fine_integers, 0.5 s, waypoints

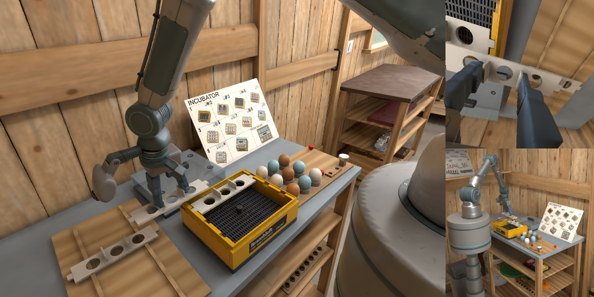R 439 424 980, 12 5 -99, -32 95 1, 63. Base. Camera -115 449 1420, 82 -30 -49, -37 -93 -5
43914,42383,98046,-4834,29759,492,6319,0,0,0

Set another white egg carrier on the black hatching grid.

39956,26093,100017,-4972,29799,365,5547,-2,16,1
